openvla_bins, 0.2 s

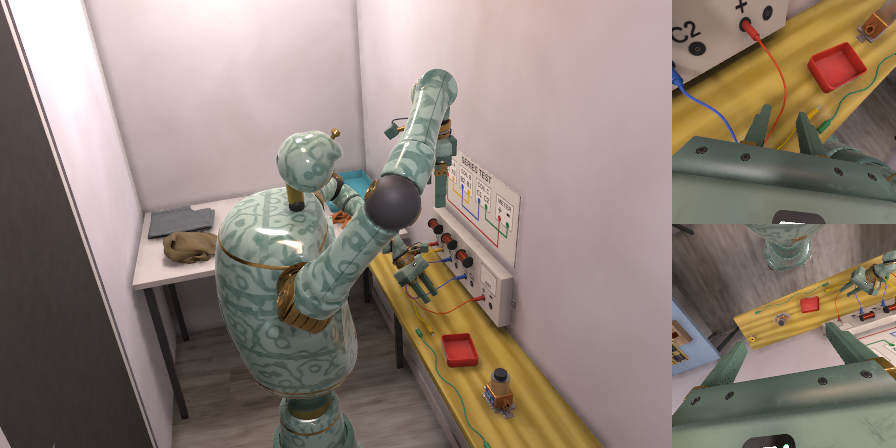R 207 -73 1153, 8 88 46, -8 -46 89, 110. L 289 221 1668, 59 81 -3, -61 42 -67, 36. Base. Camera 1072, -8 -88 -46

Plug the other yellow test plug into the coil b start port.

128 128 128 128 128 128 255 125 151 107 131 151 140 84 128 128 128
